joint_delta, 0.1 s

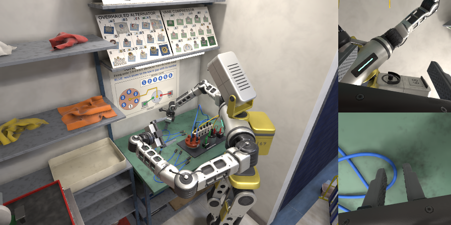R joints 86 73 -123 78 -86 38 11, 439 -517 41, 26 -3 -97, -11 -99 0, 26. L joints 82 33 -76 77 -16 92 -130, 388 37 412, -69 -71 -13, 41 -53 74, 110. Torso joints 478. Base. Camera 342 911 1043, 4 -86 -52, -100 -5 -1

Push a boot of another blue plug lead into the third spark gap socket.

R464479500476514467495500 B500500500
